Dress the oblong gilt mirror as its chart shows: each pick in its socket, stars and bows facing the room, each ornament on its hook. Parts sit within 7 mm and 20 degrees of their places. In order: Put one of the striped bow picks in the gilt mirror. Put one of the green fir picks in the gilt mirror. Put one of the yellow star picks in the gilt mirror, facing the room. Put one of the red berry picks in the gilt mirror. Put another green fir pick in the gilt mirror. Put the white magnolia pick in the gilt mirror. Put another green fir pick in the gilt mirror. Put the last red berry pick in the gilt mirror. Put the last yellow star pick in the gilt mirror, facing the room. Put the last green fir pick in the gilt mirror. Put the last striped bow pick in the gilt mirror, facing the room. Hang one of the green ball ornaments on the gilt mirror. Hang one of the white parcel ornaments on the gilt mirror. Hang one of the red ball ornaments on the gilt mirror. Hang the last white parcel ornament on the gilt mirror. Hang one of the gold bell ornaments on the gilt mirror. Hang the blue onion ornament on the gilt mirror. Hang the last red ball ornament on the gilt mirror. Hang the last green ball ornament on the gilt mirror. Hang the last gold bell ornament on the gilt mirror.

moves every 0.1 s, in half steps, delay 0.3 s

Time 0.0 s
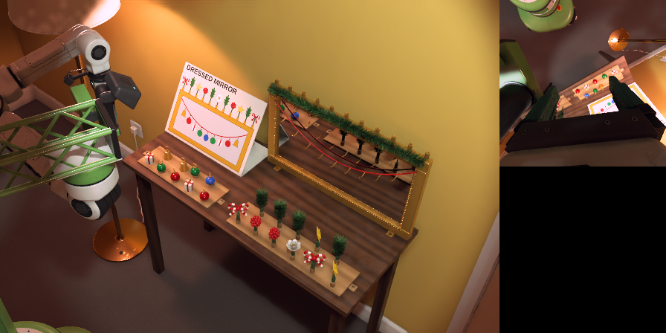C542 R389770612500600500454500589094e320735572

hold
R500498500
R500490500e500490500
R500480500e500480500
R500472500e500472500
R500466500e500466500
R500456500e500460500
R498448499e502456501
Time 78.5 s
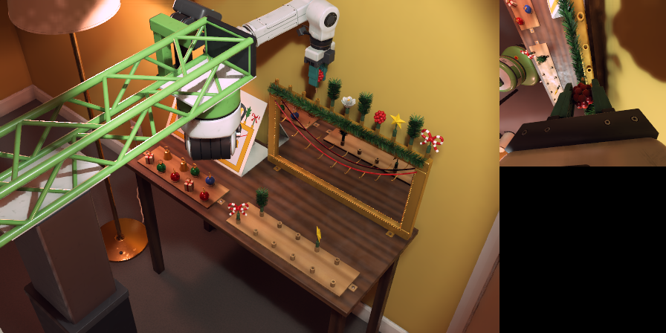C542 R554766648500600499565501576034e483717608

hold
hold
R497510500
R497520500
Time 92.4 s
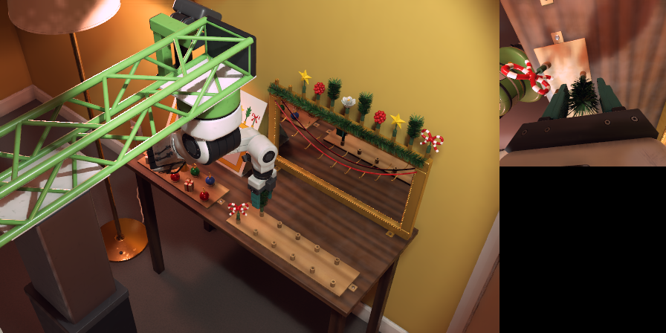C542 R508861603500600500565501576053e438775570

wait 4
R502498499
hold
hold
hold
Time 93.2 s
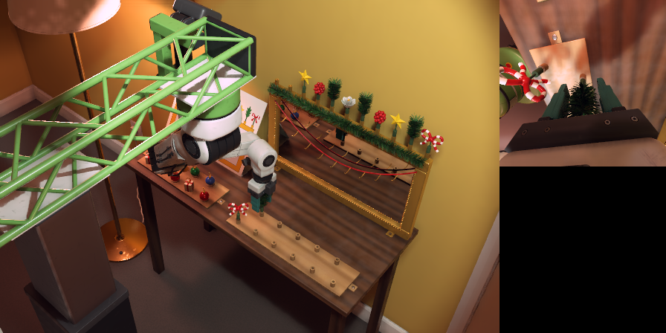C542 R509863603500600500565500576053e438775569

R500500500500500500476
hold
hold
R500498500
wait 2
R500480500
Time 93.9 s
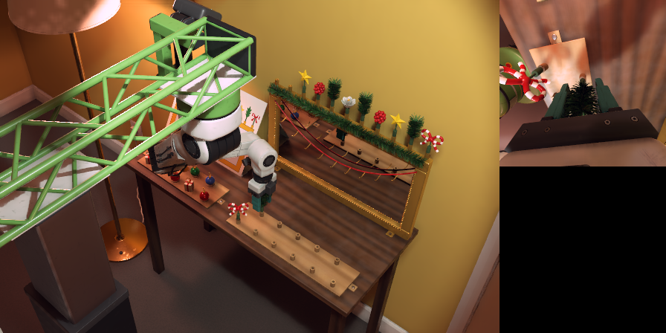C542 R509863603500600500565500576038e438775569

R500444500500500500492
R501408507
R503386516
R506378529
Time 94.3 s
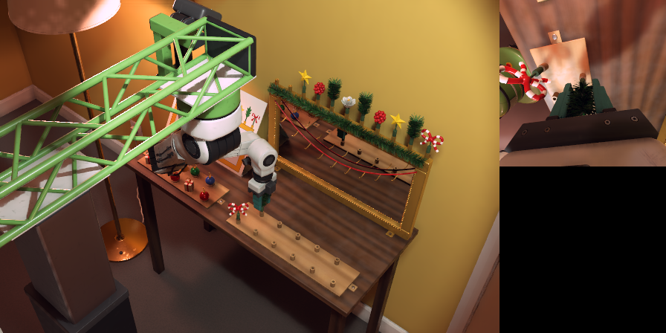C542 R509857603500600500565500576036e436773570

R509378542
R513380552
R517384559
R516386565
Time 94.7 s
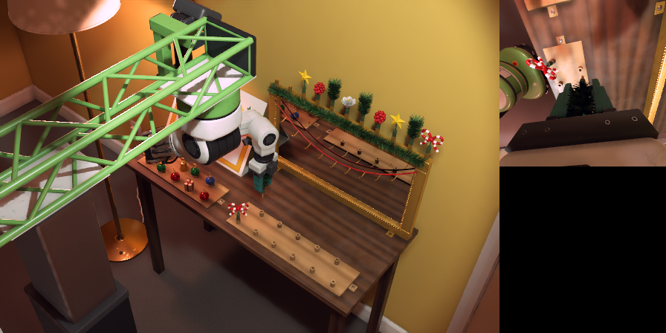C542 R510832608500600500565500576036e434764578

R516386565e523432554
R515386564e523428551
R515386564e526430546
R516388565e529430543
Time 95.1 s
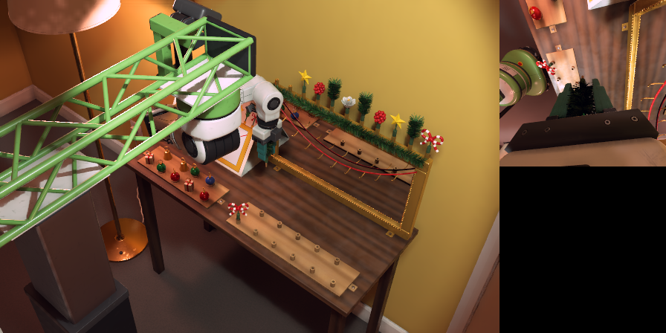C542 R513807622500600500565500576036e437751589

R516388565
R516388565
R519390568e538406536
R528402576
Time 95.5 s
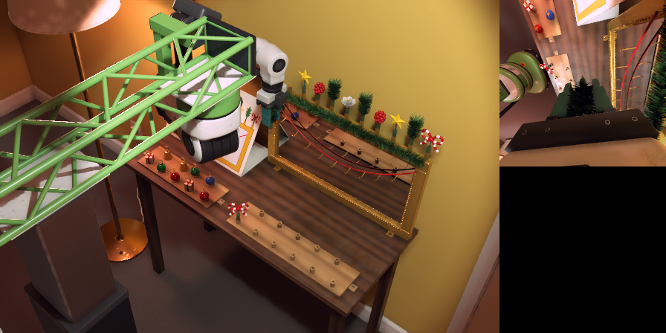C542 R517783636500600500565500576036e444736599

R540418590e582448528
R551450591e603480522
R556488587e611476519
R547520570e590478510
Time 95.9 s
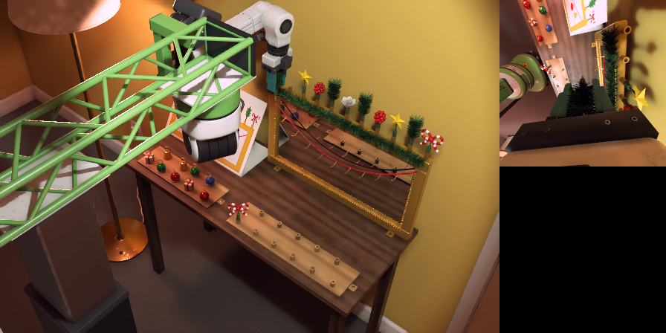C542 R521764650500600499565501576036e457720606

R528544545e551498501
R510546521
hold
R500508500
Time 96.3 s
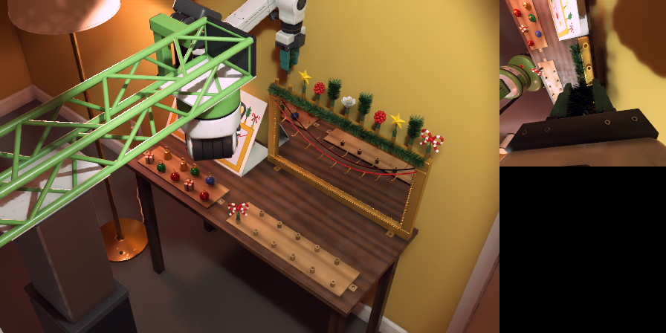C542 R532762666500600499565501576036e476716608

hold
hold
R500500500
R500500500
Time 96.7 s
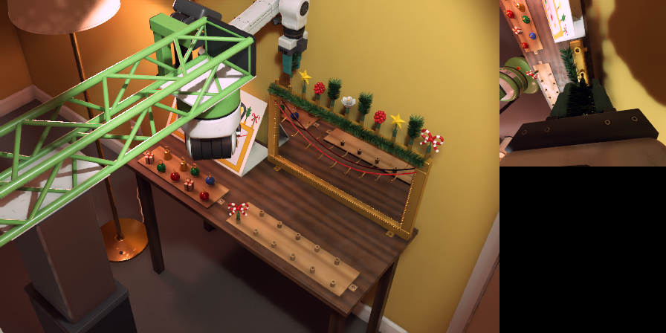C542 R533767668500600500565500576036e476718608

R500508500
R499518498
R499524498
R499524498
R500522500
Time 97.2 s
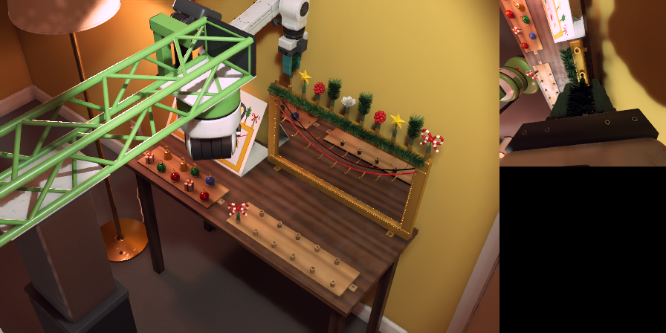C542 R533768668500600500565500576036e476719608

R500520500
R500514500
hold
hold
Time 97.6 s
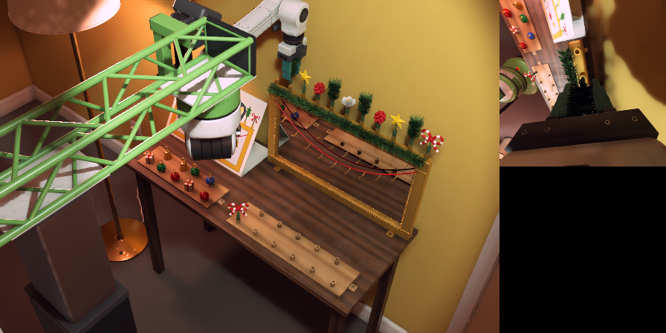C542 R532773668500600500565500576036e476721608

hold
R500498500500500500517
hold
hold
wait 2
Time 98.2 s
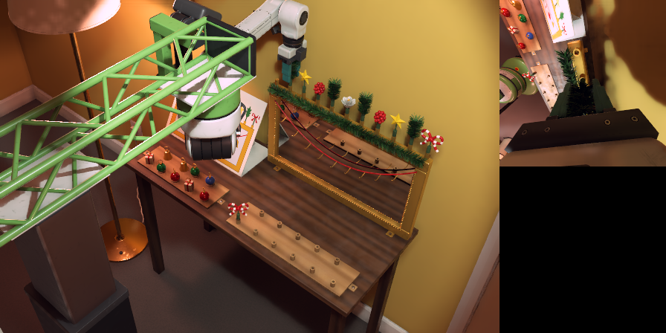C542 R532775668500600500565500576038e476722608

hold
R485494510
R462484530
R443478538
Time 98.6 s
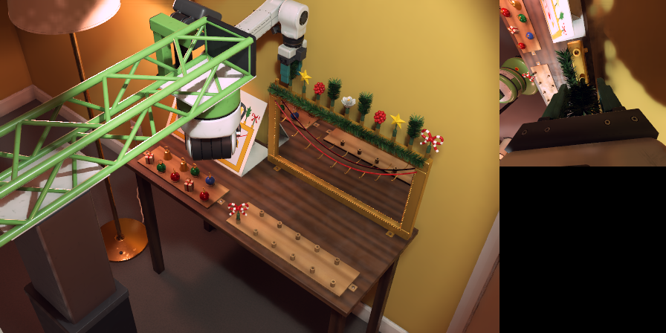C542 R532775668500600500565500576053e476722608

R434480527500498500500
R429492497500492500500
R428506456500486500500e395528485
R428520425500482500500e373542472
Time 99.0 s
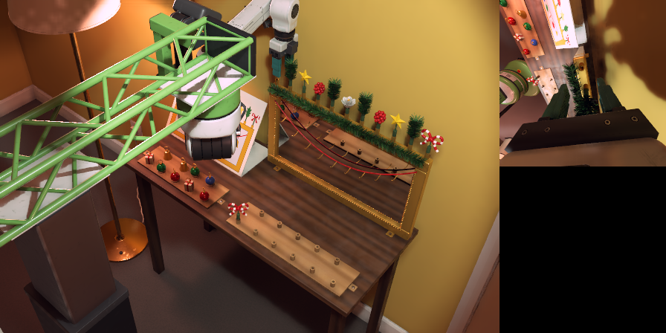C542 R520771674500600500564500577053e473719608

R429532408500480500500e377552461
R435544403500478500500e392558453
R448556402498478501500
R459570403497478500500
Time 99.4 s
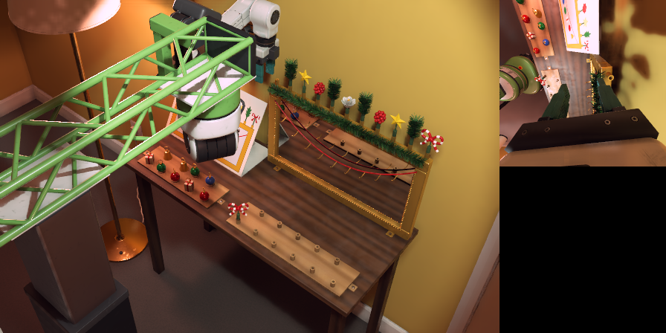C542 R506775661500600501555499584053e449727602

R469580405497478500500
R476584407497478500500
R481588411497478500500
R484590411500478500500e465566435
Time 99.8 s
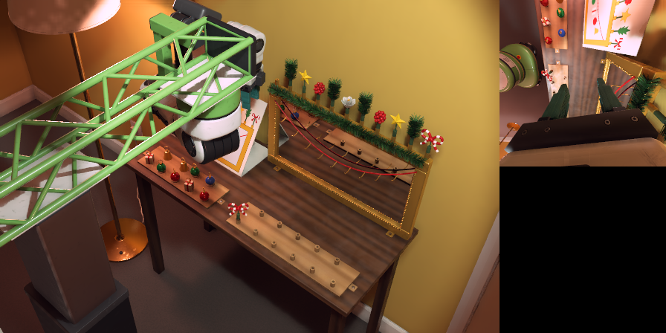C542 R496791638500600501539499592053e432742590

R486588412500480500500
R484588414498480501500
R484588414497478500500
R485590415500478500500
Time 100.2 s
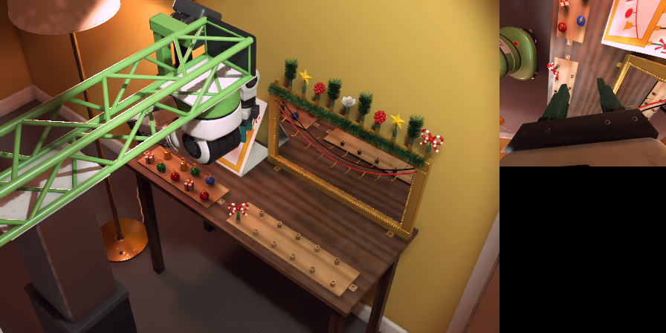C542 R493808622500600501525499597053e424757576

R485592418500478500500
R487592427498482501500
R489586444498488501500
R493582461500494500500
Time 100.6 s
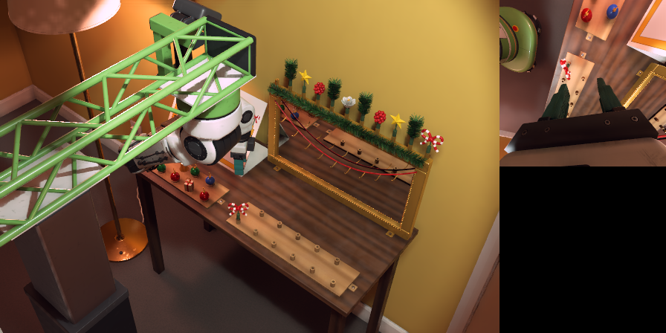C542 R490828603500600501509499600053e420770558

R495582478
R498584488
R499584496
R500580500
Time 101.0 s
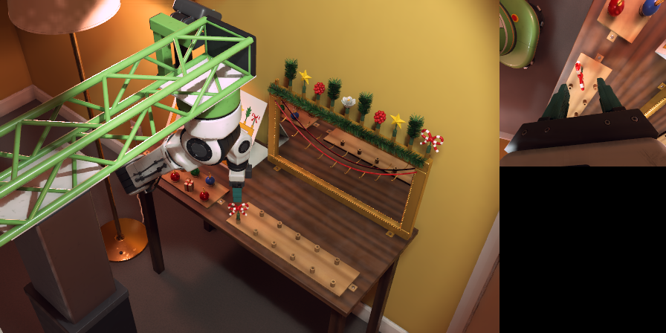C542 R488849594500600500503500600053e420776548

R500568500
R500548500
R500522500
hold
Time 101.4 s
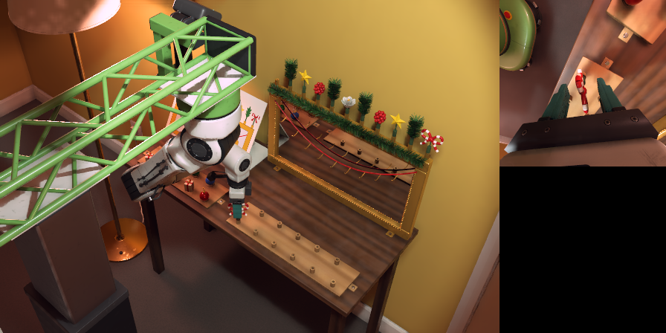C542 R488863594500600500504500600053e424780547

hold
R500498500500500500460
R500498500500500500460
R500500500500500500460
hold
R500500500500500500460
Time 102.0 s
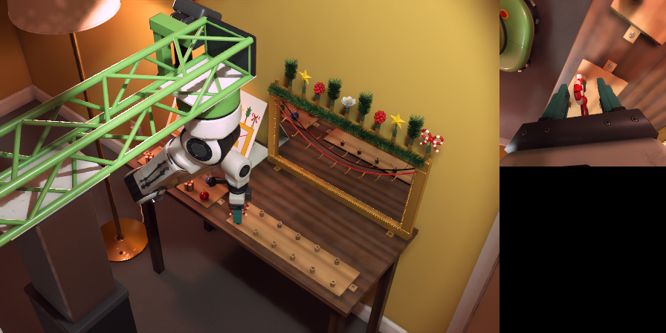C542 R488866594500600500504500600053e425781547

R500498500500500500462
hold
hold
hold
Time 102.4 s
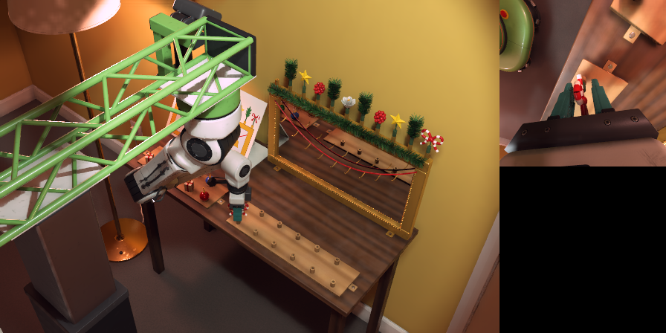C542 R488866594500600500504500600020e425781547

hold
R500496500
R500466500
R500428500e480484501
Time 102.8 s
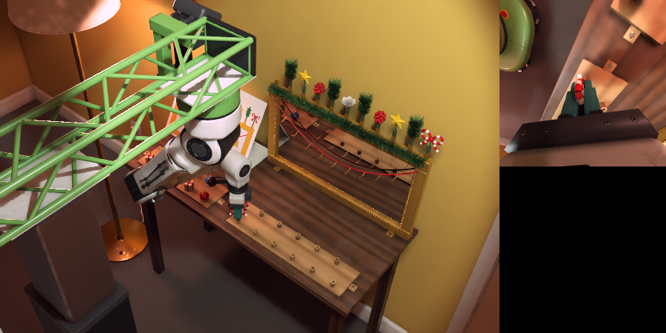C542 R488866594500600500504500600012e425781547

R500396500e473476505
R501378502e473472515
R505370512
R509372526
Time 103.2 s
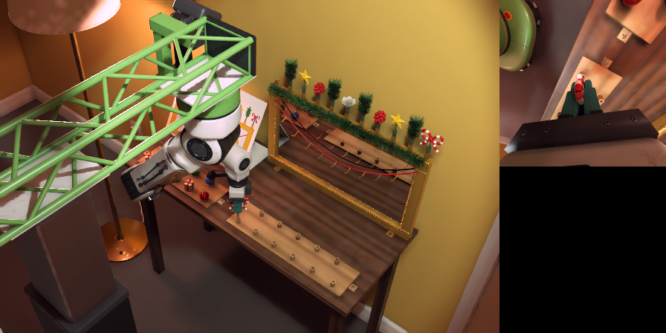C542 R488849594500600501504499600012e421777547

R515380545498508501500
R521388564498518501500
R525398579500522500500
R529404586499524498500e523428598
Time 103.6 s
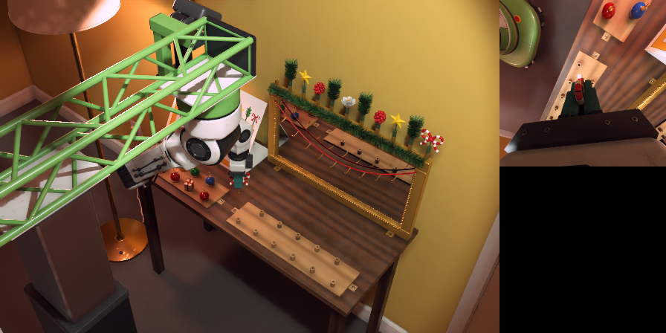C542 R490823601499600500508500600012e419770557

R531406592500524500500e525408603
R532406593502522499500e531410592
R533408591502522499500
R530408590502524499500
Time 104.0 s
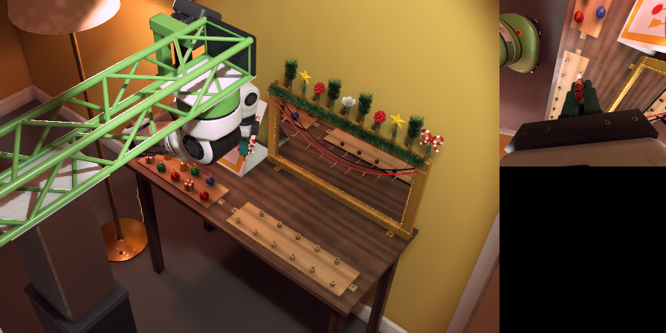C542 R495805617499600500523501597012e424755578

R528408589500524500500
R530408590500522500500
R533410591502522499500
R535416594502522499500
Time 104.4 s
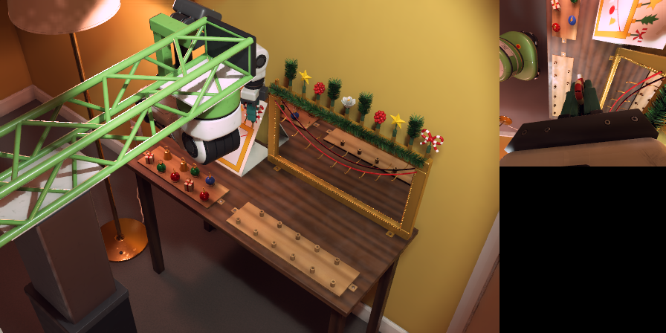C542 R503782639500600499541501591012e434739593

R540428600503522500500e583424545
R550444605503522500500e602434539
R553472599503522500500e618464531
R553502586503520500500e620478521
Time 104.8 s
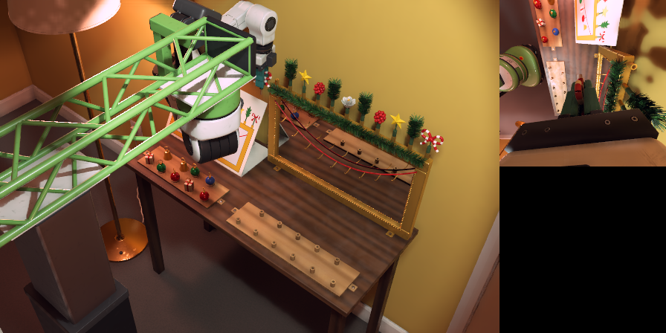C542 R510767657500600499554501584012e449723603

R539530561501512502500e593490507
R520546536
R506542516
R500522506503500500500
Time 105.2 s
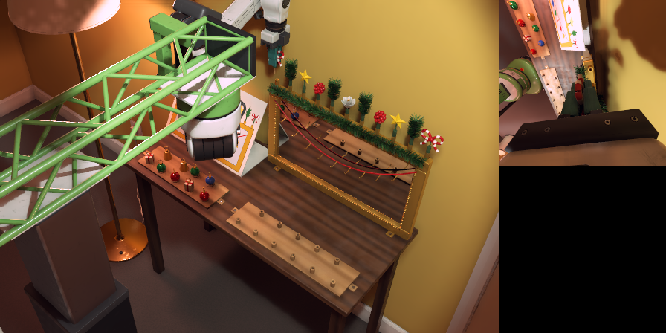C542 R521765675500600499565501576012e474716608

hold
hold
hold
hold
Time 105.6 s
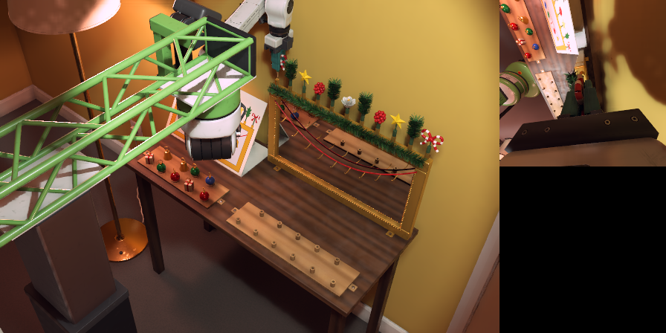C542 R522771677500600500565500576012e476718608

R499508498
R499518498
R499524498
R499524498
R500524500
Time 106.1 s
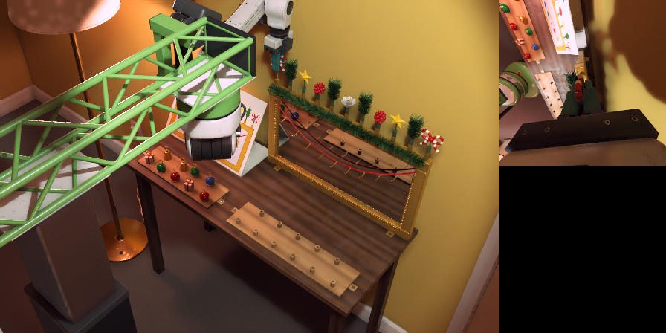C542 R521773677500600500565500576012e476719608

R500522500
hold
hold
hold
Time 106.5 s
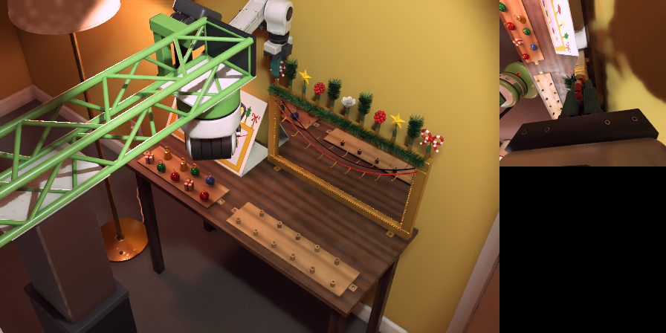C542 R521778677500600500565500576012e476722608

R500500500500500500531
hold
hold
hold
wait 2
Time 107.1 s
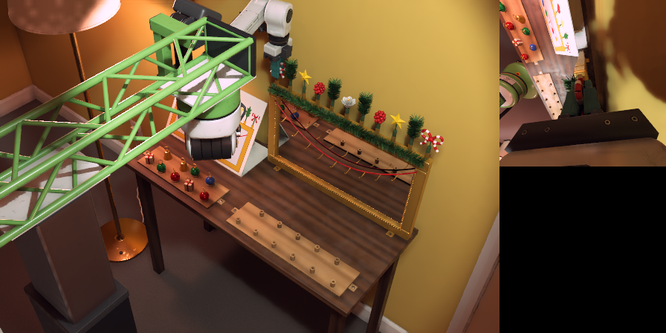C542 R521779677500600500565500576013e476722608

hold
hold
hold
hold
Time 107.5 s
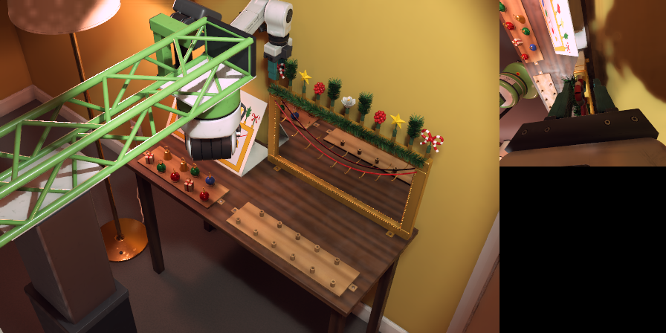C542 R521779677500600500565500576043e476722608

Re504512499
R499492498
R500462497
R497424497
R494404492
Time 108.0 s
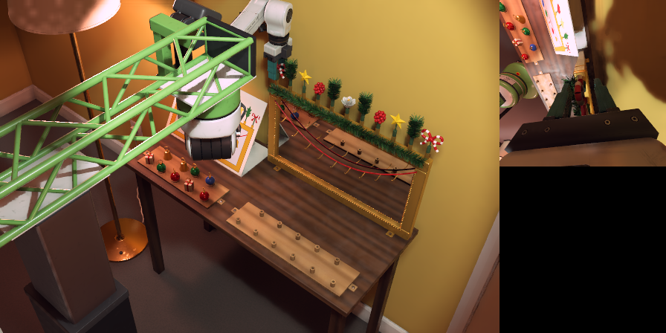C542 R521778677500600500565500576043e477724607

R483406486501502502500
R467438473507510502500
R451472461512518505500e407514490
R438496453516524507500e387514481
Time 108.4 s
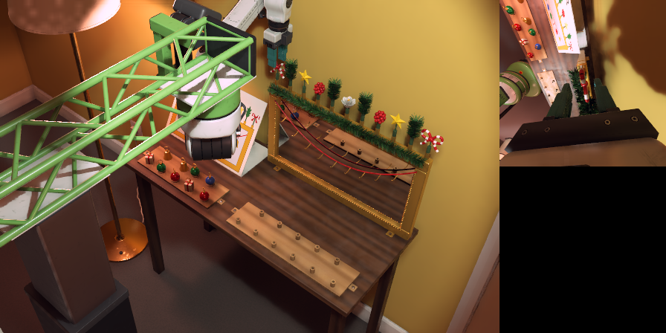C542 R519758675499600502566499575043e473716608

R431508443522530507500e371512469
R424524433526532509500e364518455
R425548430528536511500e366526441
R429572429529540512500e378540431
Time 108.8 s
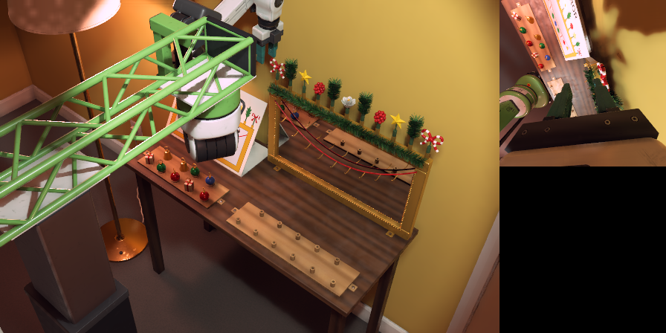C542 R507757666496599515577494563043e449719604

R437590433530542511500e390554420
R450598438530544511500
R456604443532542512500
R460606444532542512500
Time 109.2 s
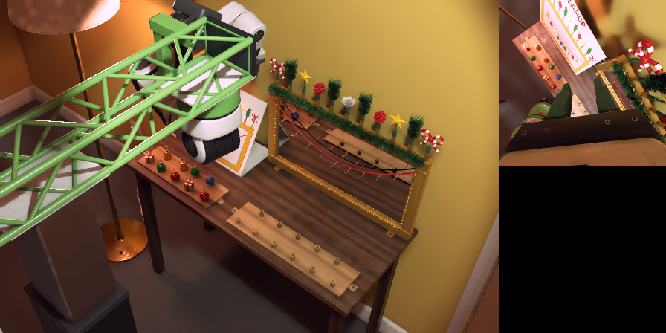C542 R492771651495592538592489537043e423727590

R462606446532542512500
R465604446530542511500
R473586452526536509500
R479564463521526506500
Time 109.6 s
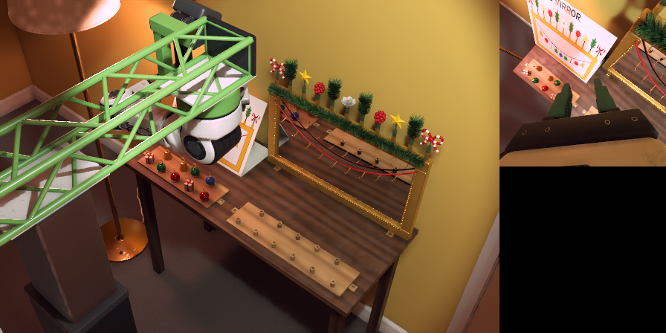C542 R483794640503580559600494504043e407740569

R487538479511514504500
R495514491504506502500
hold
hold
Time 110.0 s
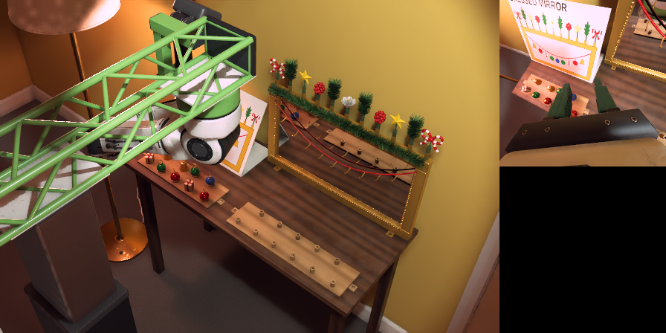C542 R479808632512571570599500483043e400745554

hold
R498500501
hold
B499504500
B496509500
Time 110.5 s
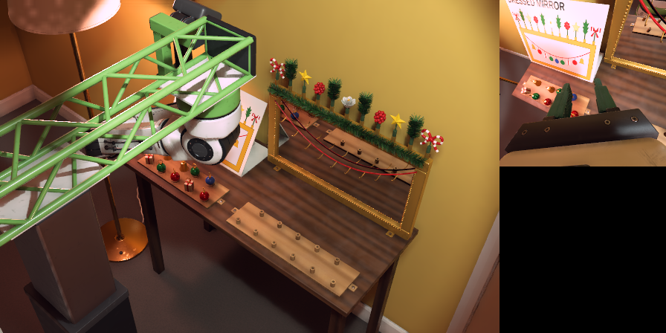C542 R479808632512570570598500482043e399745554

B493515500
B491520500
B489524500
B487529500
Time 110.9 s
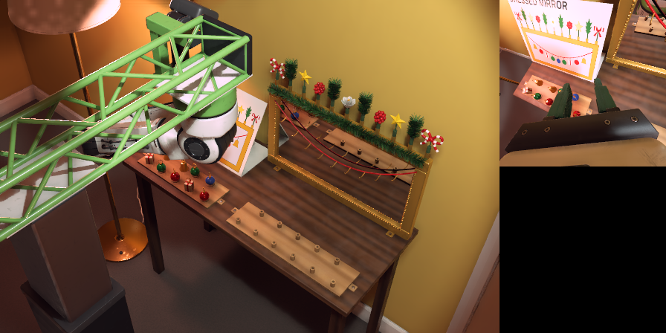C542 R473808633512570570598500482043e395745555

B486533500
B484536500
B483538500
R499498498 B483540500
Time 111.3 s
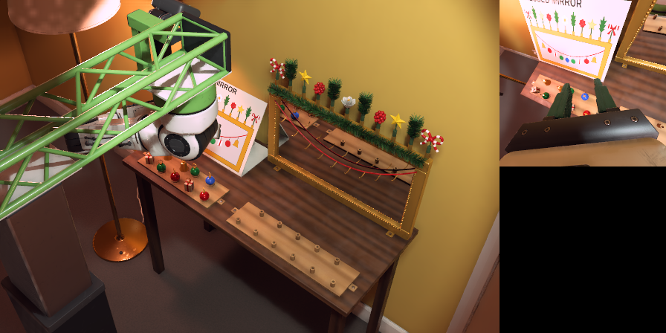C542 R461808637512571570598500482043e382745559

B482540499
B482540499
B483539500
B484537500
